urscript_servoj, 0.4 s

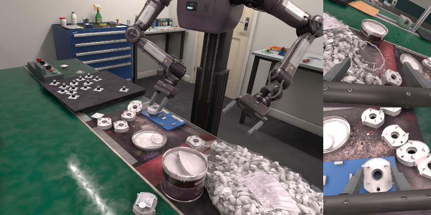R joints 33 22 -113 97 67 -77 -127, 358 -35 52, 63 -10 -77, -15 -99 0, 57. L joints -59 44 9 110 7 17 -125, 363 368 138, 91 -22 -35, -12 -95 29, 110. Torso joints 832. Base. Camera 1128 623 557, -70 -56 -45, -65 76 5
servoj([0.5790, 0.3769, -1.9668, 1.6976, 1.1668, -1.3434, -2.2088]) # right
rq_move(123) # right
servoj([-1.0320, 0.7628, 0.1650, 1.9119, 0.1295, 0.2886, -2.1759]) # left
rq_move(0) # left
set_torso([0.832])
set_base([0.000, 0.000, 0.0000])

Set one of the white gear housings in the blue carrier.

servoj([0.5310, 0.3810, -1.9204, 1.6587, 1.1051, -1.2961, -2.1789]) # right
rq_move(145) # right
set_base([0.000, 0.000, 0.0001])
